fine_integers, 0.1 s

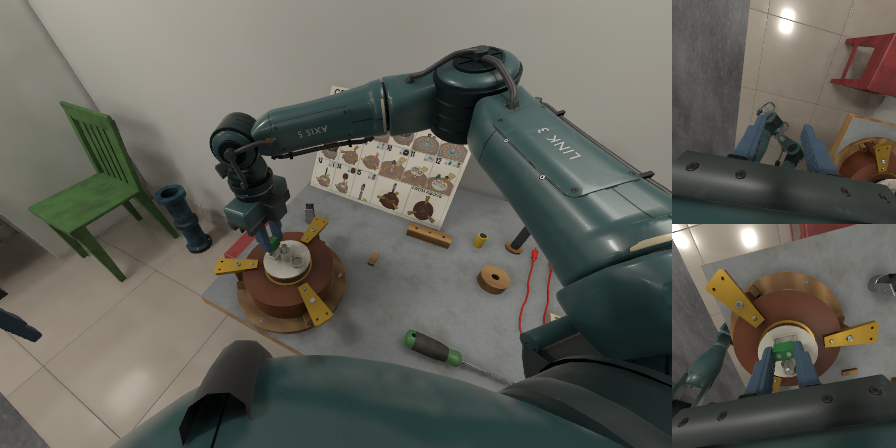R 456 -8 131, -3 -4 -100, 72 -70 0, 25. L 331 330 182, 0 0 -100, 71 -70 0, 46. Base. Head -18 46. Camera 106 -25 511, 66 -22 -72, -32 -95 0
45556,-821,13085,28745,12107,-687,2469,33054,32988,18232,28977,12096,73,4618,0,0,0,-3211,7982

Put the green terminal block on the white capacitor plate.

45584,-893,12876,28799,12060,-727,0,33023,32980,18225,28975,12098,69,4618,1,4,1,-3206,7974
